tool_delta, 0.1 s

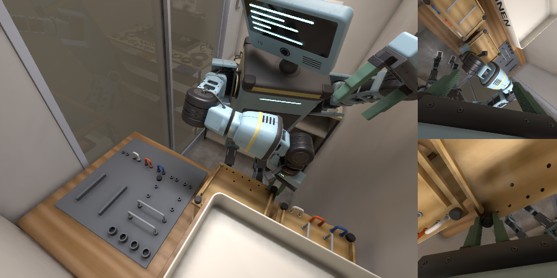R 291 583 367, 0 100 -1, -71 0 70, 23. L 323 198 332, -43 90 -1, -89 -42 -17, 110. Base. Camera 780, 7 70 71, 100 -10 0

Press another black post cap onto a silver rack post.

R500500504500500500477 L500500500
